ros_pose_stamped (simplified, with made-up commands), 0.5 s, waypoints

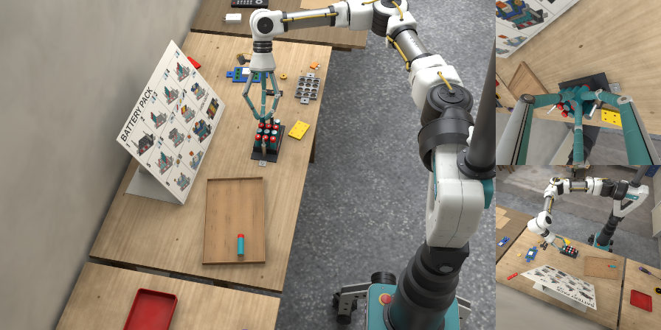R 544 -405 877, -4 54 -84, -84 -48 -27, 15, tips 0 -15 199, 10 6 198, -13 8 199. Base. Camera 320 776 2176, 14 -60 -79, -99 -16 -6
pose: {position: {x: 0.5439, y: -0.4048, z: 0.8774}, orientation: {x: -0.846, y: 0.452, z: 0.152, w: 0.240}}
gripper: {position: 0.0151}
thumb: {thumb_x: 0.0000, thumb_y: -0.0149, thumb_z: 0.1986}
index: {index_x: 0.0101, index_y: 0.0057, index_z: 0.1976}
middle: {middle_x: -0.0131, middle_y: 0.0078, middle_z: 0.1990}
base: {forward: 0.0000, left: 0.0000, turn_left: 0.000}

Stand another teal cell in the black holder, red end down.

pose: {position: {x: 0.5439, y: -0.4054, z: 0.8642}, orientation: {x: -0.846, y: 0.452, z: 0.152, w: 0.240}}
gripper: {position: 0.0006}
thumb: {thumb_x: 0.0000, thumb_y: -0.0100, thumb_z: 0.1968}
index: {index_x: 0.0090, index_y: 0.0049, index_z: 0.1969}
middle: {middle_x: -0.0071, middle_y: 0.0009, middle_z: 0.1961}
base: {forward: -0.0001, left: -0.0001, turn_left: 0.000}
